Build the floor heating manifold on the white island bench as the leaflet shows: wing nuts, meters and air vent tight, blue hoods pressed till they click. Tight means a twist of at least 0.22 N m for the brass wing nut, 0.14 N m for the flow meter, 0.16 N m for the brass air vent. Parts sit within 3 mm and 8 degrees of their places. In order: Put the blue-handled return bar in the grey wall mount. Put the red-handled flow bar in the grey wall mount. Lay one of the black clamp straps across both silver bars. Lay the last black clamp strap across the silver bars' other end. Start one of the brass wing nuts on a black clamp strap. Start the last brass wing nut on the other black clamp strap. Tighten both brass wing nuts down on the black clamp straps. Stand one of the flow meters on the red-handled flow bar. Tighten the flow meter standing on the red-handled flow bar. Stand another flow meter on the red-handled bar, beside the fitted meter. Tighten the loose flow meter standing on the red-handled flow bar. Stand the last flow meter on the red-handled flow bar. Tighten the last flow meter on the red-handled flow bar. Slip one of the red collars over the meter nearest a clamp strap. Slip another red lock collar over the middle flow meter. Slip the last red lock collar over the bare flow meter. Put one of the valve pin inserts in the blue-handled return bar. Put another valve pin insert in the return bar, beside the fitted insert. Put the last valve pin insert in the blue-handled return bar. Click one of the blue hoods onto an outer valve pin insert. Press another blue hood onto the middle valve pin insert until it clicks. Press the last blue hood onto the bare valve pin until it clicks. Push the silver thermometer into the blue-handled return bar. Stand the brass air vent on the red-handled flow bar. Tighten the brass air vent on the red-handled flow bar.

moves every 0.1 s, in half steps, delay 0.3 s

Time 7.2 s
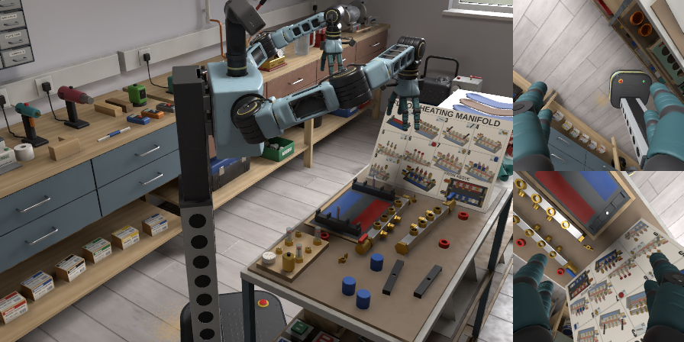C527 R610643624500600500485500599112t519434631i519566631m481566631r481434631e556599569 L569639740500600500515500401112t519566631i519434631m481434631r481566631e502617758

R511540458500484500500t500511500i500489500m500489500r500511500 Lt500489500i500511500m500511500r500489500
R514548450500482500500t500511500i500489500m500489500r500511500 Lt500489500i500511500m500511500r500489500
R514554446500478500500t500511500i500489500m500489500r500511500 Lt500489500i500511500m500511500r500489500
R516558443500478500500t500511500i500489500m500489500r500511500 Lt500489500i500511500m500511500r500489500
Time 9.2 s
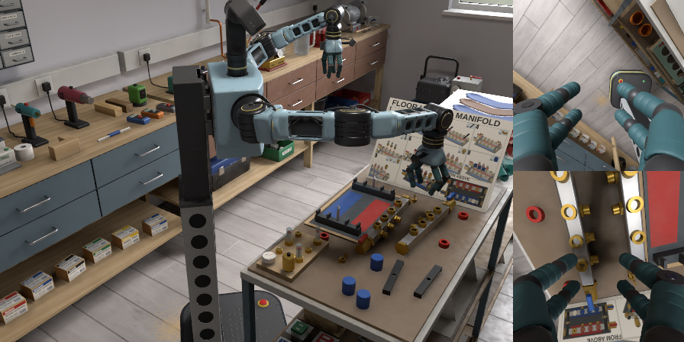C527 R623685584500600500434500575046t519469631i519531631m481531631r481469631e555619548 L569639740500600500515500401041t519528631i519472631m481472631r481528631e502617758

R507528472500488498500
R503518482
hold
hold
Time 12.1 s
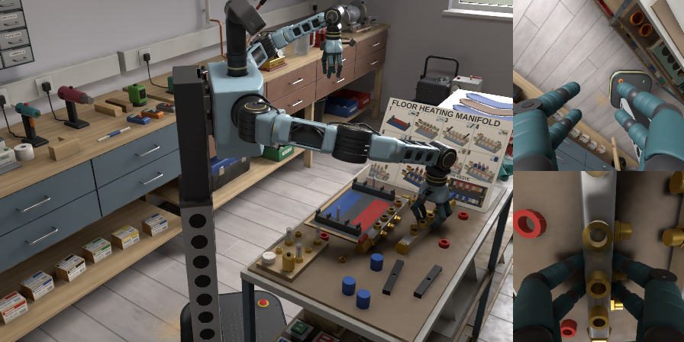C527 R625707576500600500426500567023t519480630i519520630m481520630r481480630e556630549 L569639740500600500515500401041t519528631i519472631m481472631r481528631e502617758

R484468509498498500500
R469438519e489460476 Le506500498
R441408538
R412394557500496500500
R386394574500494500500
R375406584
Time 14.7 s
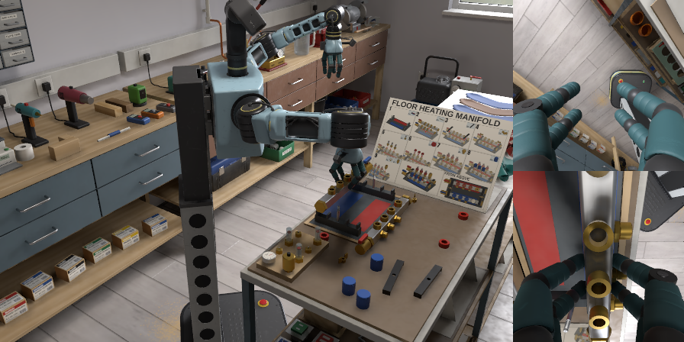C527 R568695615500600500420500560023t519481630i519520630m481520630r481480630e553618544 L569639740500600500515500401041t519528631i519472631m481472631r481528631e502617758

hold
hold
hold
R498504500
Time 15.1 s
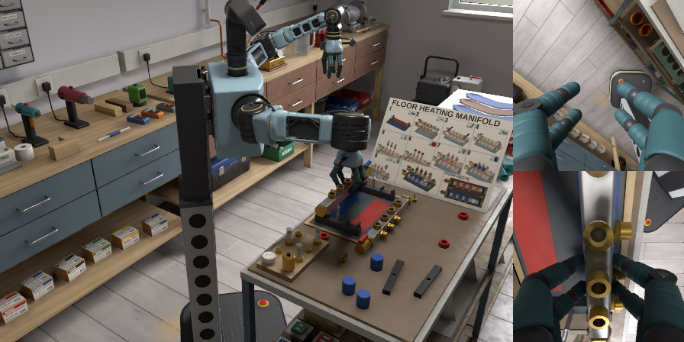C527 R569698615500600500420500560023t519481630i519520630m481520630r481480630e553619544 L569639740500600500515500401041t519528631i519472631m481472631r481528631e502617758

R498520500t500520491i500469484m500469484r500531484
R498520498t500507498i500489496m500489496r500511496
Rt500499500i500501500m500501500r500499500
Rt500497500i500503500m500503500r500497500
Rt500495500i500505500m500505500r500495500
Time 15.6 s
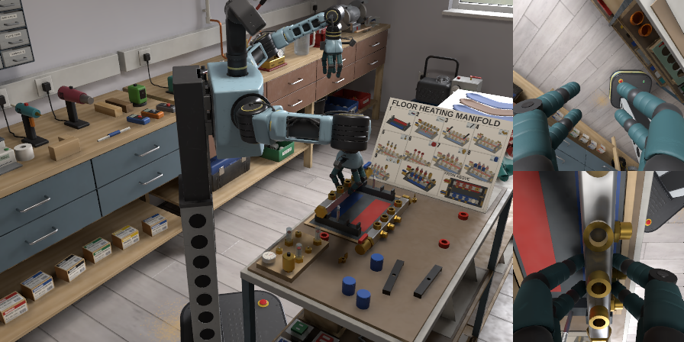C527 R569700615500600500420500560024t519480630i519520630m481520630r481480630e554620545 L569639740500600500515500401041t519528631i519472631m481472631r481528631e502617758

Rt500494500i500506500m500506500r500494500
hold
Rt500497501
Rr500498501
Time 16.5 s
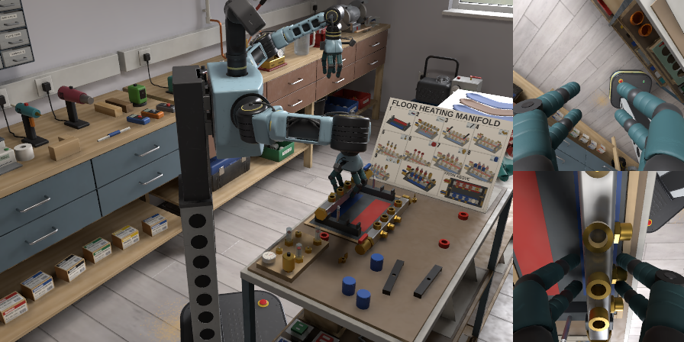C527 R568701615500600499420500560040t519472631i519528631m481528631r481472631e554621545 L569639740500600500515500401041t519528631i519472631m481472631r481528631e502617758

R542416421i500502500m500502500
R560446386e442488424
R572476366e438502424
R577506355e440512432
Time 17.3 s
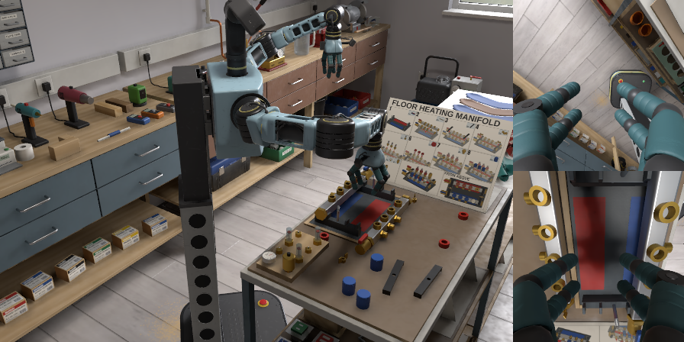C527 R583688589499600501420499559046t519469631i519531631m481531631r481469631e540618528 L569639740500600500515500401041t519528631i519472631m481472631r481528631e502617758

R517512463498500498500
hold
hold
R498500498
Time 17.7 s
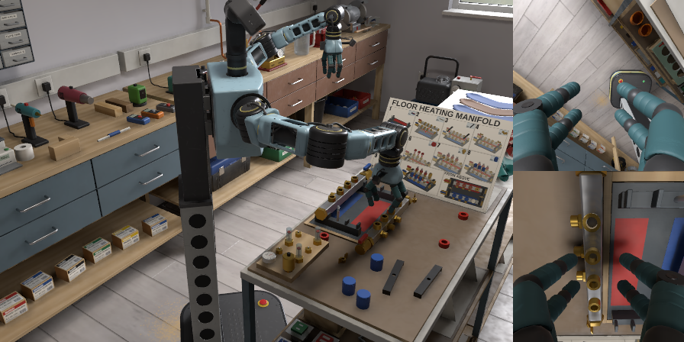C527 R590692576499600501419499559046t519469631i519531631m481531631r481469631e536620524 L569639740500600500515500401041t519528631i519472631m481472631r481528631e502617758

hold
R498510498
R500528496
R500548496
R498564496
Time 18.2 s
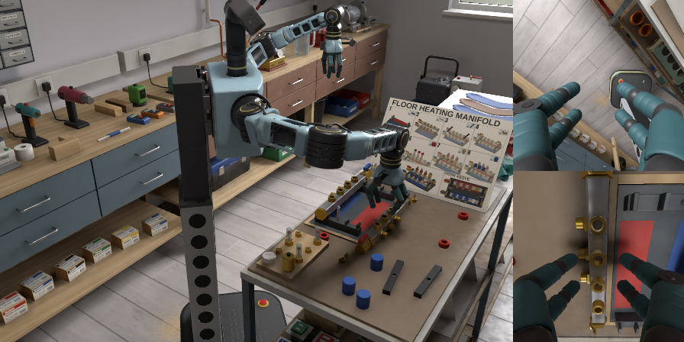C527 R590692576500600500419500559046t519469631i519531631m481531631r481469631e536621524 L569639740500600500515500401041t519528631i519472631m481472631r481528631e502617758

R498566498
R498560498
R498544498500500498500t500512500i500488500m500488500r500512500
R498526498
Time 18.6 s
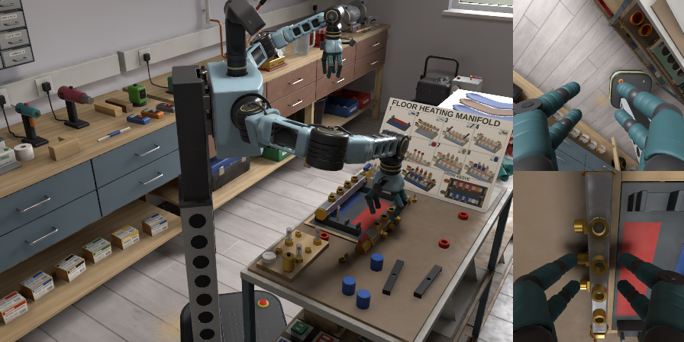C527 R591700575500600500420500559046t519469631i519531631m481531631r481469631e538623525 L569639740500600500515500401041t519528631i519472631m481472631r481528631e502617758

R496512500t500512500i500488500m500488500r500512500
R498504500t500503499i500495499m500495499r500505499
Rt500511495i500482493m500482493r500517493
Rt500521489i500467483m500467483r500532483
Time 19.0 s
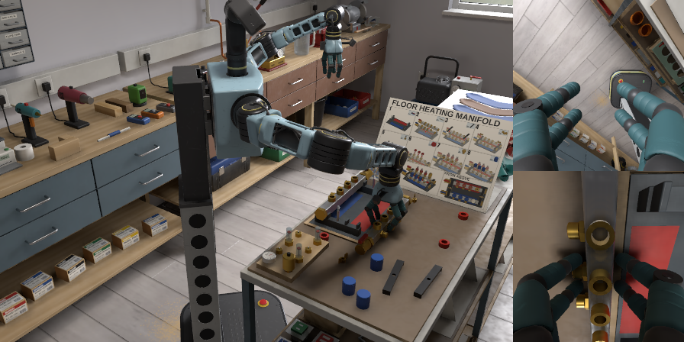C527 R591707575500600500420500559028t519479631i519523631m481523631r481478631e538625526 L569639740500600500515500401041t519528631i519472631m481472631r481528631e502617758

Rt500527486i500460476m500460476r500539476
hold
Rr500537477
hold
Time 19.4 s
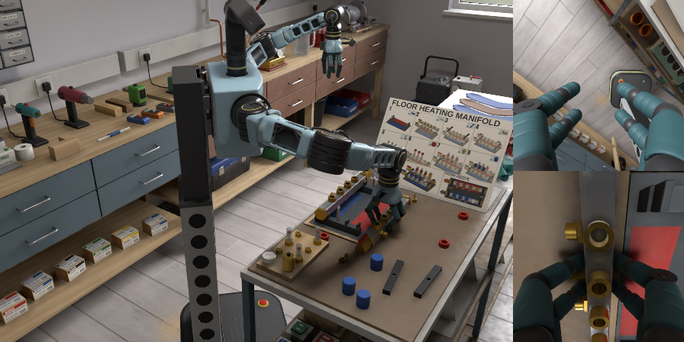C527 R591707575500600500419500559023t519481630i519521631m481520631r481481630e539625526 L569639740500600500515500401041t519528631i519472631m481472631r481528631e502617758

R498494500
R498466500
R498430500500494500500
R498390506500466498500e488464492
R494370512500432500500
R495374520500396500500
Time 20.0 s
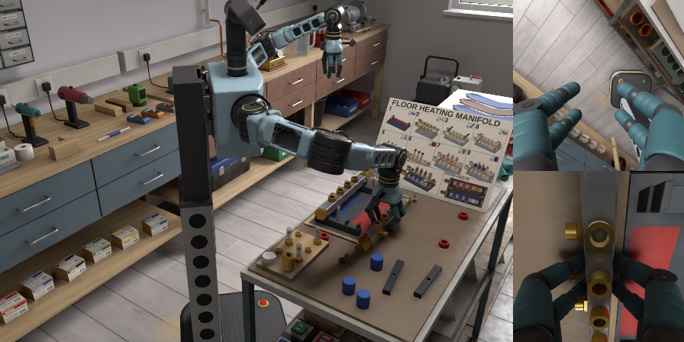C527 R591704575500600500419500559023t519481630i519521631m481520631r481481630e538624525 L569639740500600500515500401041t519528631i519472631m481472631r481528631e502617758

R495398522500374500500
R497426526500360500500
R497448526500356500500
R495464528500354500500e514490514
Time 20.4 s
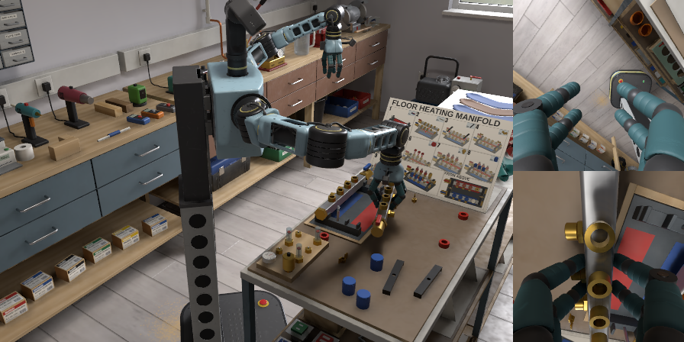C527 R590686577500600500402500518023t519481630i519521631m481520631r481481630e536619524 L569639740500600500515500401041t519528631i519472631m481472631r481528631e502617758

R493472530500356500500e517486517
R493480532500356500500e517492515
R493486534500356500500e517492515
R493494534500356500500e521498519
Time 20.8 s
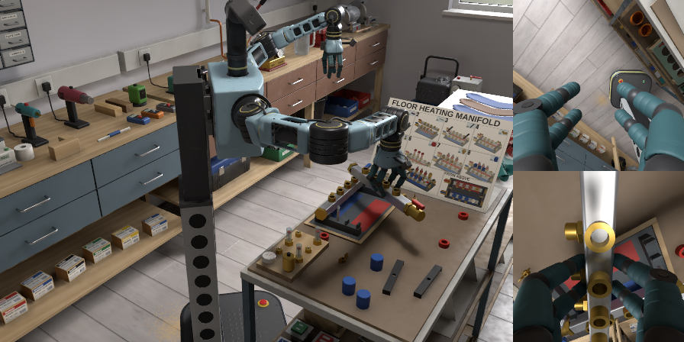C527 R590680581500600499419500442023t519481630i519521631m481520631r481481630e538617526 L569639740500600500515500401041t519528631i519472631m481472631r481528631e502617758

R493500536500356500500e523496523
R493508540500356500500t500525488i500461476m500461476e525500525
R493516546500356502500e529504529
R492528552500358502500e531508531
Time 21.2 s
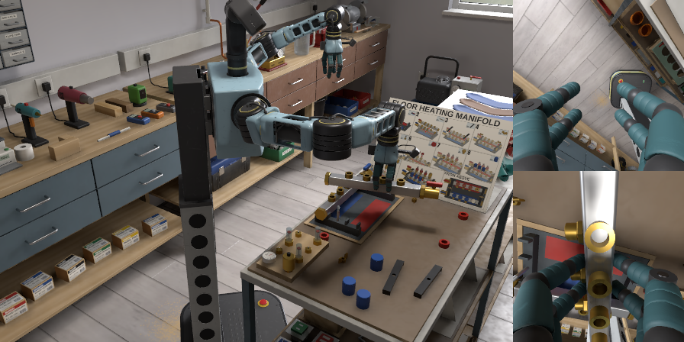C527 R590680587501600499484499401023t519481630i519521631m481520631r481481630e541616529 L569639740500600500515500401041t519528631i519472631m481472631r481528631e502617758

R492542556500366502500e535512537
R492554550500396500500e533516537
R493560542500430500500e529520533
R493544526500464500500e519516521
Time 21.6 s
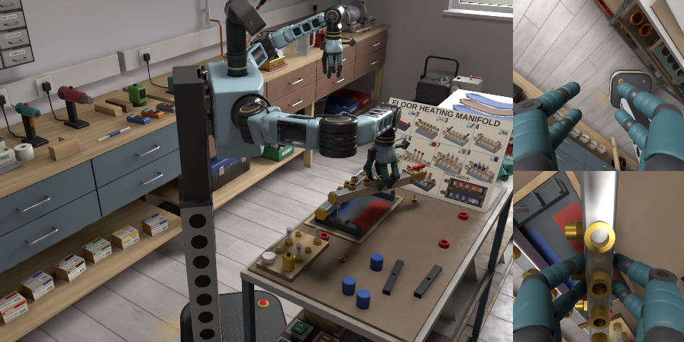C527 R589685595500600499558499419023t519481630i519521631m481520631r481481630e545617533 L569639740500600500515500401041t519528631i519472631m481472631r481528631e502617758

R494522512e513510516
Re504500506
R496496500
hold
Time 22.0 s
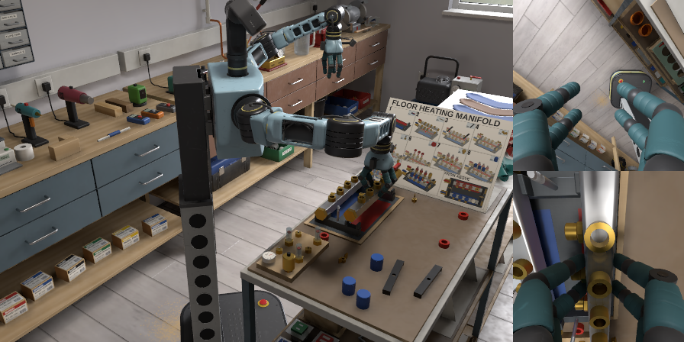C527 R589693600501600499580499440023t519481630i519521631m481520631r481481630e549620537 L569639740500600500515500401041t519528631i519472631m481472631r481528631e502617758

hold
R498502502
R496510502498500498500
R496518502
R496518500
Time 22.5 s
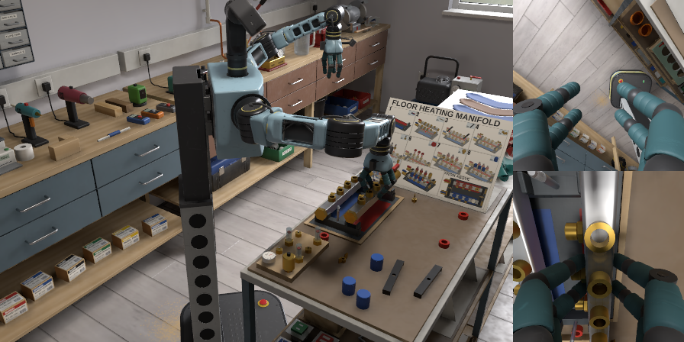C527 R589694600501600499580499441023t519481630i519521631m481520631r481481630e549620537 L569639740500600500515500401041t519528631i519472631m481472631r481528631e502617758

R496512500
hold
hold
hold
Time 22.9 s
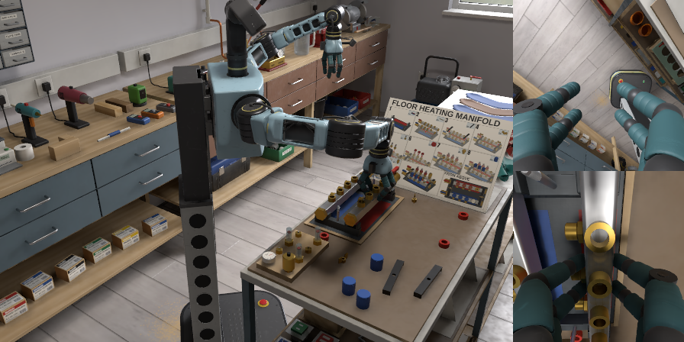C527 R588697601501600498580498441023t519481630i519521631m481520631r481481630e550621538 L569639740500600500515500401041t519528631i519472631m481472631r481528631e502617758

hold
R498502500
R498516500t500519493i500468484m500469484r500529485
R496516500t500506498i500488496m500488496r500511496
Rt500499500i500501500m500501500r500499500
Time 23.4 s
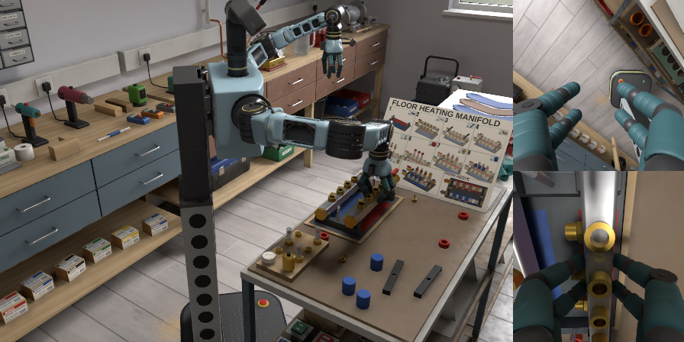C527 R588698601501600499580498441023t519481630i519521631m481520631r481481630e550622538 L569639740500600500515500401041t519528631i519472631m481472631r481528631e502617758

Rt500497500i500503500m500503500r500497500
Rt500495500i500505500m500505500r500495500
Rt500493501i500505500m500505500r500493501
R498500498i500505500m500505500
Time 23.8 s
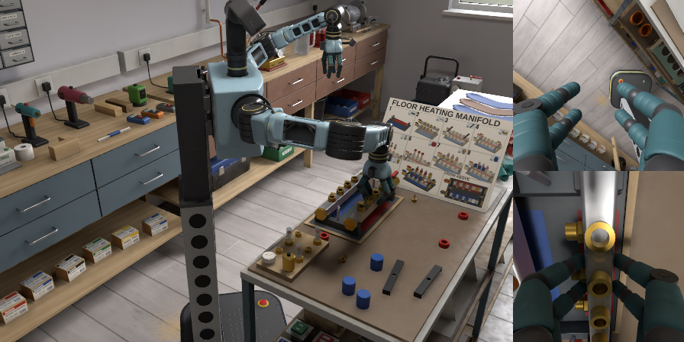C527 R588700601502600498580498441028t519479630i519523631m481523631r481479630e550623539 L569639740500600500515500401041t519528631i519472631m481472631r481528631e502617758

Ri500503500m500503500
Ri500501500m500501500
hold
hold
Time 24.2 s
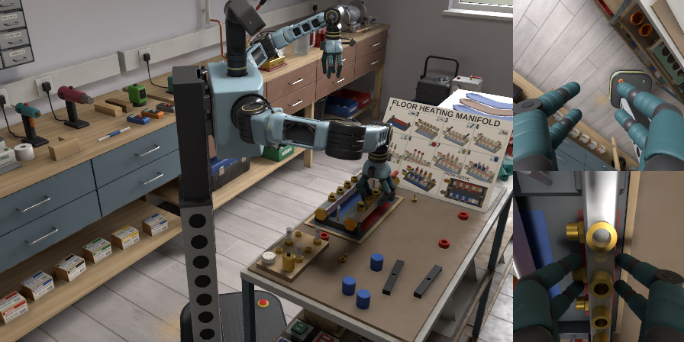C527 R588701601501600498580498441040t519473631i519528631m481528631r481473631e550623539 L569639740500600500515500401041t519528631i519472631m481472631r481528631e502617758

R498462498
R500426490t500503500i500496500m500496500r500503500
R508406452t500507499i500489498m500489498r500512498
R517410405t500503500i500496500m500496500r500503500
R526438363500502502500t500509498i500486496m500486496r500514496
R529468337t500499501i500502501m500502501r500497501
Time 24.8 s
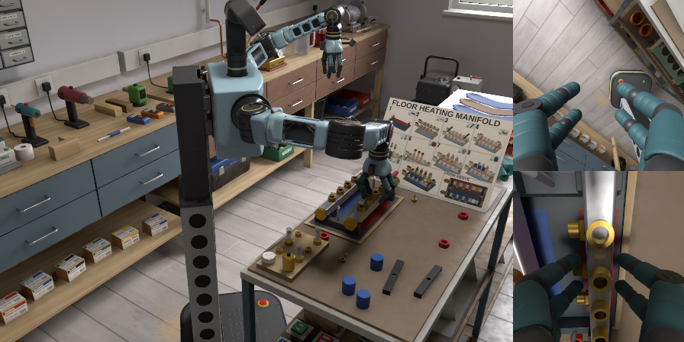C527 R589694600502600498580498441037t519474631i519527631m481527631r481474631e548620536 L569639740500600500515500401041t519528631i519472631m481472631r481528631e502617758

R532494325500502502500e428508436
R532510321500502502500
R532520323
R532528323500502500500t500499500r500498500
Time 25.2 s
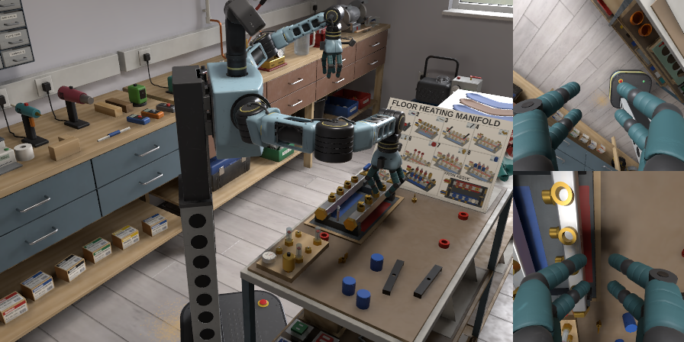C527 R593685580501600499580499440023t519479630i519519630m481519630r481482630e537620525 L569639740500600500515500401041t519528631i519472631m481472631r481528631e502617758

R532534323
R530538323500504500500
R530542325
R531544329e512508508
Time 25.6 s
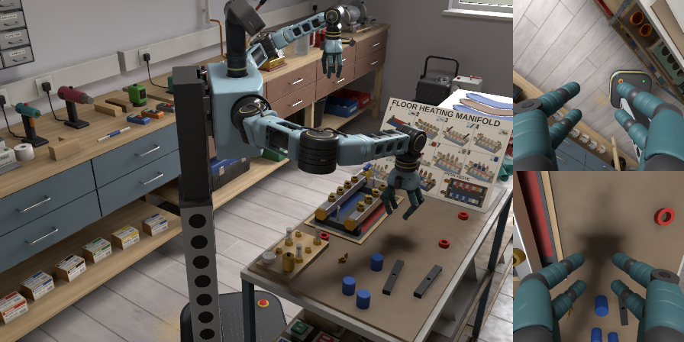C527 R598688553500600500579500439031t519476631i519523631m481523631r481476631e529623519 L569639740500600500515500401041t519528631i519472631m481472631r481528631e502617758

R527542347
R522536375
R511524418496502498500
R505512456
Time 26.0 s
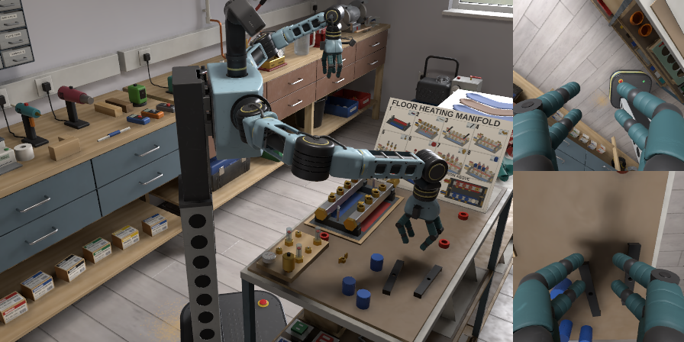C527 R603695526499600501579501438032t519476631i519524631m481524631r481476631e529625519 L569639740500600500515500401041t519528631i519472631m481472631r481528631e502617758

hold
R498500494498500498500
hold
hold
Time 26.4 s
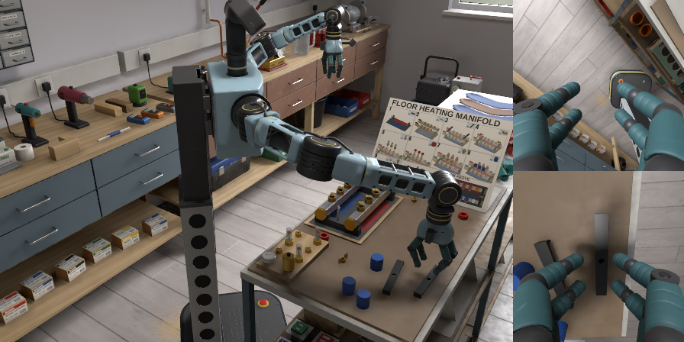C527 R606699512500600501578501437032t519476631i519524631m481524631r481476631e532626521 L569639740500600500515500401041t519528631i519472631m481472631r481528631e502617758

R498522500
R498544500
R498560500
R500558500
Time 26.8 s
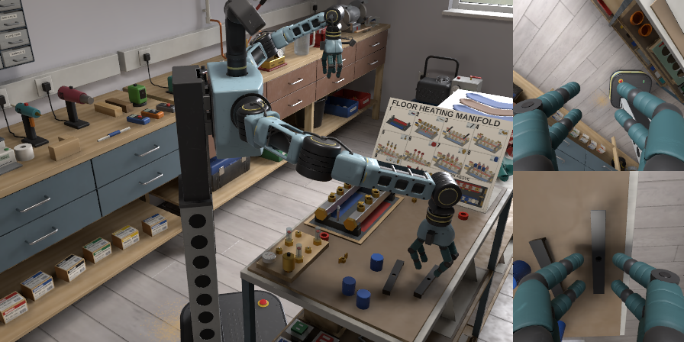C527 R606699512500600500578500438032t519476631i519524631m481524631r481476631e531626521 L569639740500600500515500401041t519528631i519472631m481472631r481528631e502617758

R500542500
R498524500
hold
hold
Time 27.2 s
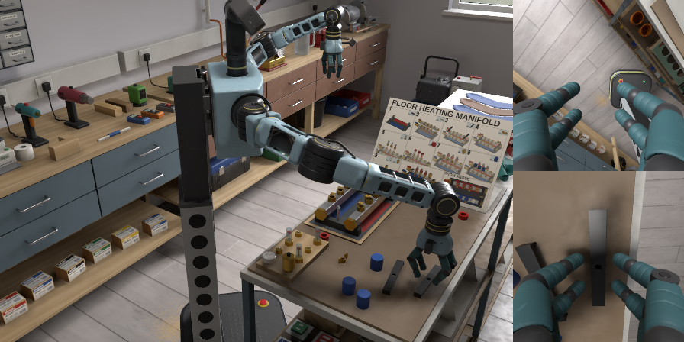C527 R606708512500600500578500437032t519476631i519524631m481524631r481476631e534629522 L569639740500600500515500401041t519528631i519472631m481472631r481528631e502617758

hold
Rt500506500i500494500m500494500r500506500
Rt500505499i500496499m500496499r500505499
Rt500512496i500482494m500482494r500518494
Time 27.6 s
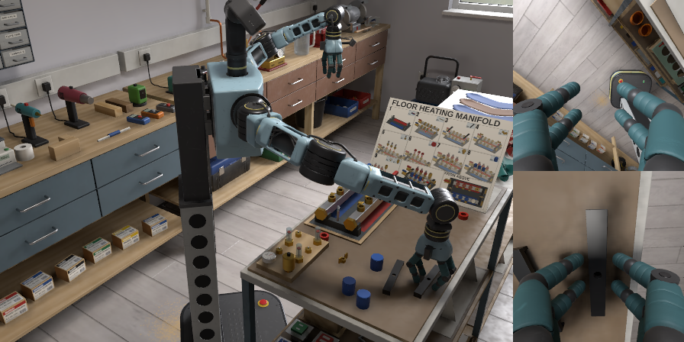C527 R606710512500600500578500438032t519476631i519524631m481524631r481476631e534629522 L569639740500600500515500401041t519528631i519472631m481472631r481528631e502617758

Rt500505500i500495500m500495500r500505500
Ri500497501m500497501r500503501
Rt500507498i500489496m500489496r500512496
Rt500518491i500473485m500473485r500528485
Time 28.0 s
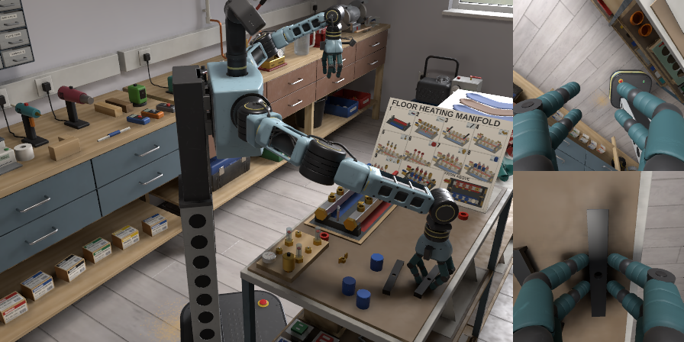C527 R606710512500600500578500438016t519483630i519516630m481516630r481484630e534629522 L569639740500600500515500401041t519528631i519472631m481472631r481528631e502617758

Rt500526485i500462474m500462474r500538474
Rt500524486i500464475
Ri500464476m500464476r500536476
hold
Rt500523488
